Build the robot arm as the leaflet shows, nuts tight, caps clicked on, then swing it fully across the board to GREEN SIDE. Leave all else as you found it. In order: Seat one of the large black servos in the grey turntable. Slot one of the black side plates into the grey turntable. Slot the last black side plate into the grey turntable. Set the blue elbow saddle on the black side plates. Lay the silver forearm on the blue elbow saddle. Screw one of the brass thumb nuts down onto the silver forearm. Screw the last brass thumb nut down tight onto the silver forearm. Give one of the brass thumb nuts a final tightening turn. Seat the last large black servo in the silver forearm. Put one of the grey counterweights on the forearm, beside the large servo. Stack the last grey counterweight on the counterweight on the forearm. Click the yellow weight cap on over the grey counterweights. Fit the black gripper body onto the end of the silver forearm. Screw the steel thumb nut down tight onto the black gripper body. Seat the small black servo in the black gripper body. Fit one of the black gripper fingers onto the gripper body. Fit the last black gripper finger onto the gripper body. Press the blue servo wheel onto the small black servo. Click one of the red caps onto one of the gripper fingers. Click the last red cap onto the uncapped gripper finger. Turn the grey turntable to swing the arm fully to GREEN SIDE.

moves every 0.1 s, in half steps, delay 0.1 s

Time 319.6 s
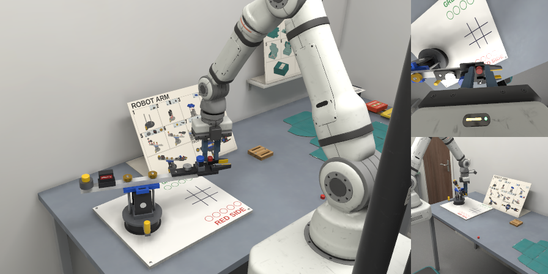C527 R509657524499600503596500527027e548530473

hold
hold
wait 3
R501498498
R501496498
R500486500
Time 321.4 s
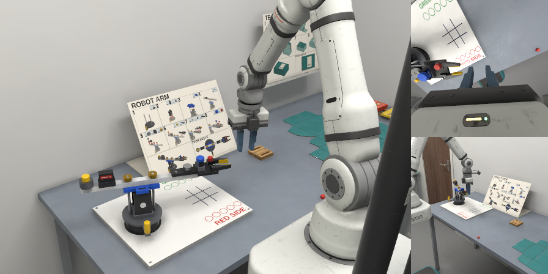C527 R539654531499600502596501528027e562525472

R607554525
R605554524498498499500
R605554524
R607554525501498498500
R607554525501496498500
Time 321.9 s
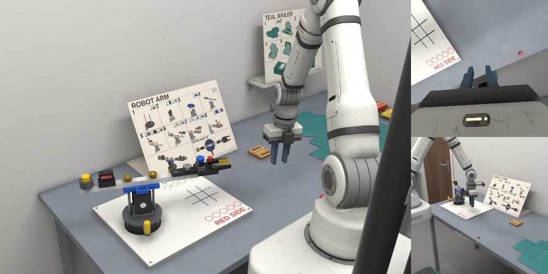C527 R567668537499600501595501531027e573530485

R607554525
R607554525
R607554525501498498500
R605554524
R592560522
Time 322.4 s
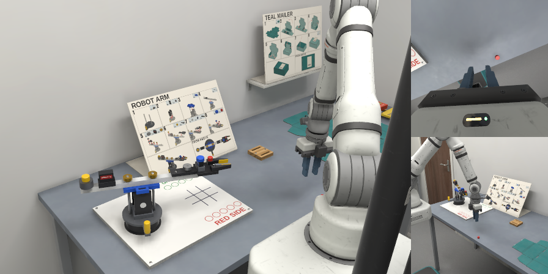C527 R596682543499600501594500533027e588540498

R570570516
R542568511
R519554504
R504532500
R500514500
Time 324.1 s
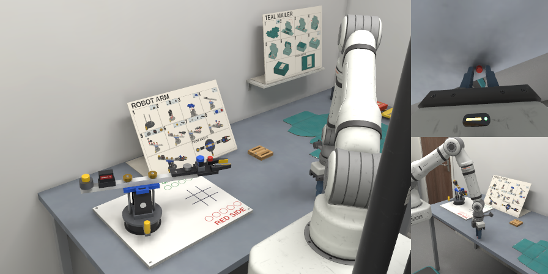C527 R609706546500600500594500534027e601560513

hold
hold
hold
R500500500500500500473
hold
hold
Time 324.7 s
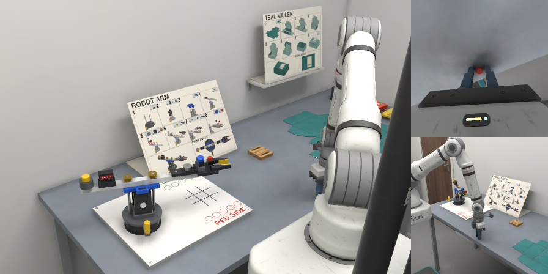C527 R609707546500600500594500534022e601561513

hold
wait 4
R500498500
R500496500
R500494500
R500482500
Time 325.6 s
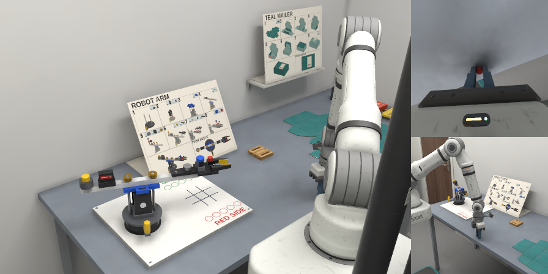C527 R609706546500600500594500534015e601561513

R497464498
R483438494
R463420487500502500500
R436420478
R413432471500502500500
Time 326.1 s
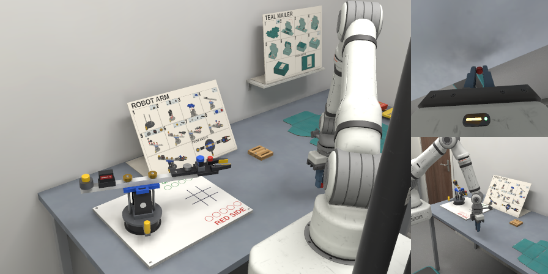C527 R604692544500600501594499533015e597551507

R400440468
R398444469499502502500
R399444467
R399444467499502502500
R396444468
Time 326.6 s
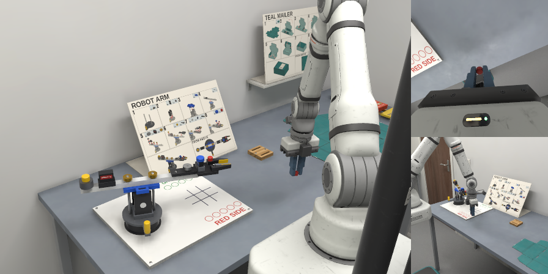C527 R577676536500600501595499532015e580536494

R397446466499502502500
R396446468501504503500
R396446468
R396444468
R396444468499502502500
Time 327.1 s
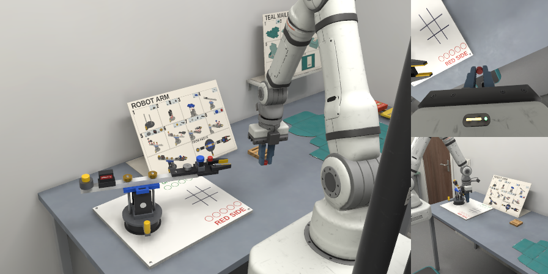C527 R549661527500600502596500529015e567527477

R398444469
R396446468499502502500
R395446469
R399454470500502500500
R418490476
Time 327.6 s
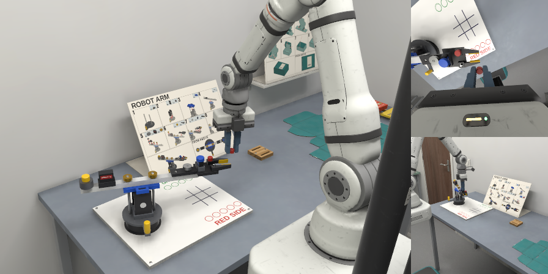C527 R522647519499600502596500528015e559522464

R442532484
R471548494
R489540498
R501522498
hold
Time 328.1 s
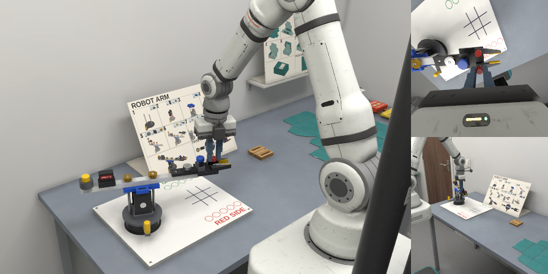C527 R511654516499600502596500527015e551525466

hold
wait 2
R500504500
R500508500501500503500
R500512500
R500512500
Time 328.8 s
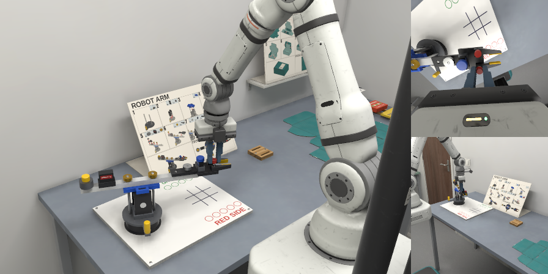C527 R511655516499600502596501527015e551526467

R500512500
R500512500
R500512500
R500512500
R501516498
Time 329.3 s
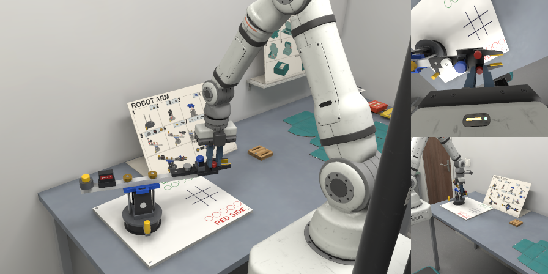C527 R511658516498600503596501527015e549527469

R501518498
hold
hold
hold
R501504498
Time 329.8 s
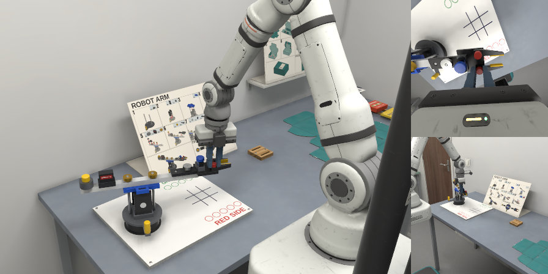C527 R511658516498600503596501527015e549527469

R501496498
R500494500
hold
hold
R500494500500500500512
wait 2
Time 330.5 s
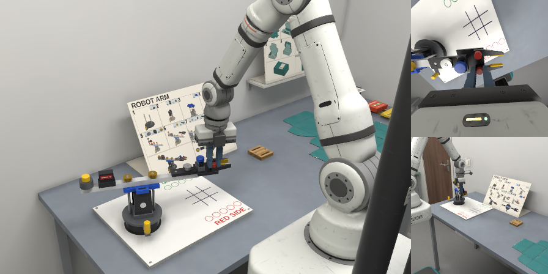C527 R511658515498600502596501527015e549527469

hold
hold
hold
hold
hold
hold
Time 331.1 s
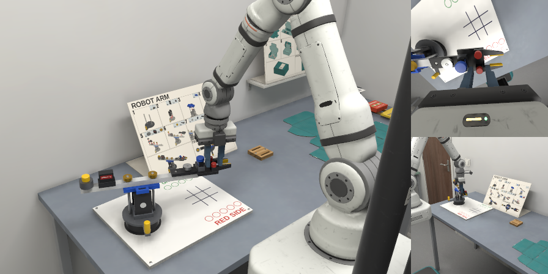C527 R511657516498600502596501527027e550527469

hold
R502498501
R502496501
R500486500
R500468500
R492444493
R478424482
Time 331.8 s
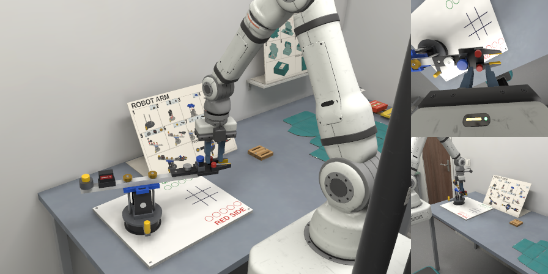C527 R511653516498600502596501527027e551525467

R452440464
R425488446498500499500
R407530434
R401548431498500499500
R404550431
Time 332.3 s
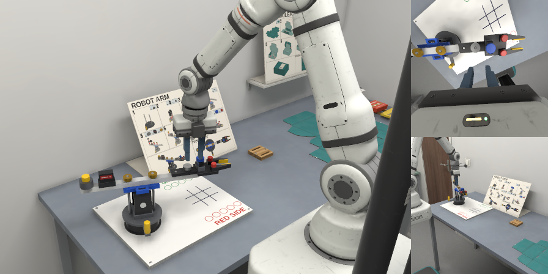C527 R494647503499600502596501527027e548524459

R405550429
R406554432
R411562435497500501500
R427574447
R451588466
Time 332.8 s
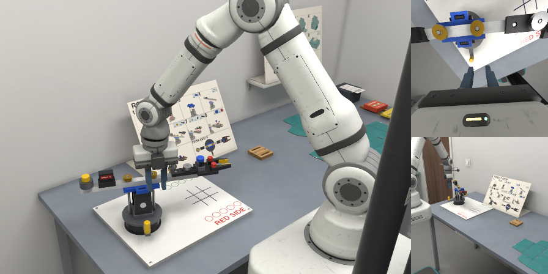C527 R469662485500600501596500527027e528533457

R475584483
R492564493
R501538498
hold
R500504500
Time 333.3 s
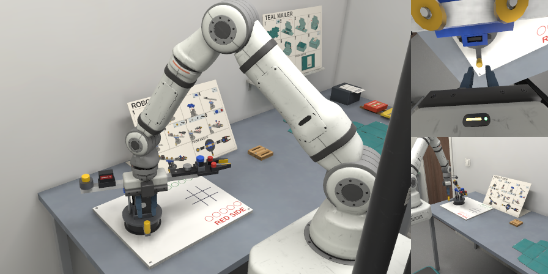C527 R465678482499600500596501527027e515544459

hold
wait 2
R500514500
R499528502501500498500
R499540502
R498542499
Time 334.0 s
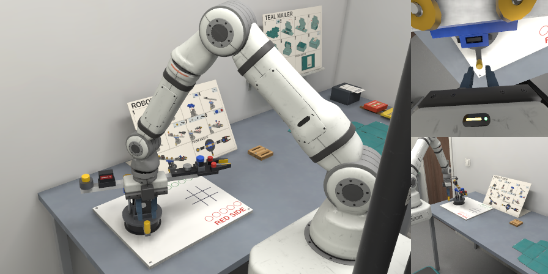C527 R464682482499600501596500527027e513546460

R500536500
R500526500
R500514500
hold
hold
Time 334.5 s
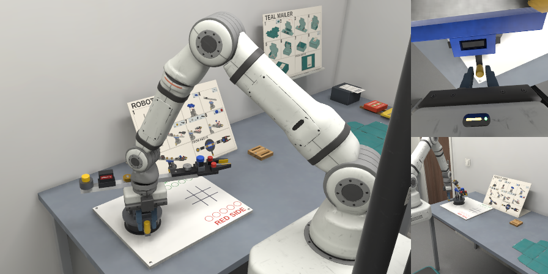C527 R464690482500600501596500527027e509552462

hold
R500500500500500500473
hold
hold
hold
hold
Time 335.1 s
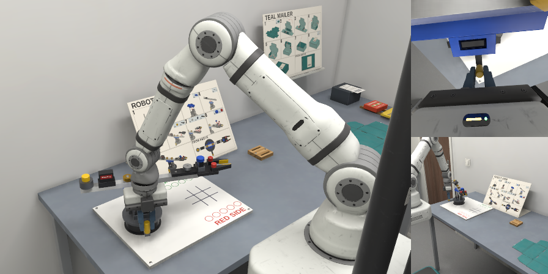C527 R464690482500600501596500527018e509552462

hold
R503498502500496500500
R508498502500490500500
R513498506500484500500
R519498507500476500500
R523498512500470500500
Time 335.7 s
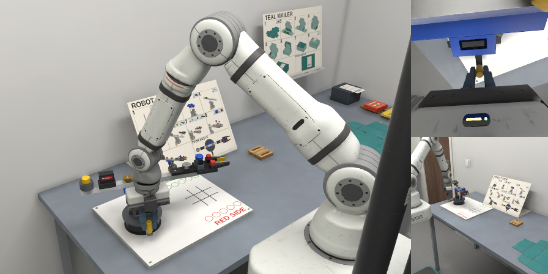C527 R466690483499600501593500536018e509551462

R527498514500466500500
R527498517501464498500
R528498519501462498500
R526498523500462500500
R525498524500464500500
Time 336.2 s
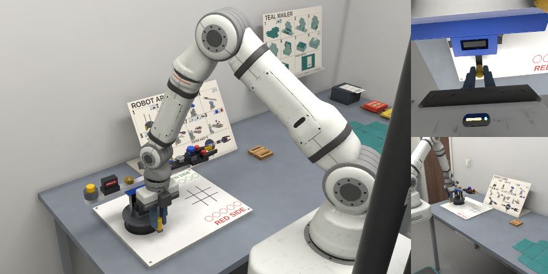C527 R473690487500600501576500565018e512550465

R522498525502466501500
R518498525503466499500
R516498524501470498500
R513498522501474498500
R510498518502480501500
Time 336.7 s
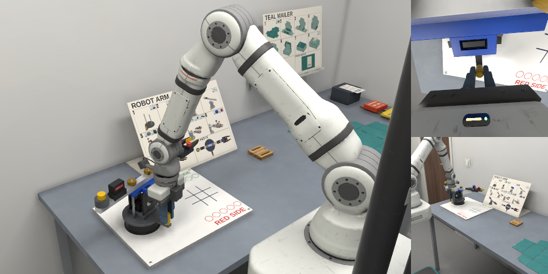C527 R478690492500600501552500585018e515549469

R507498516502484501500
R504498512500488500500
R502498508501492498500
R501498505501496498500
R501498505502498501500
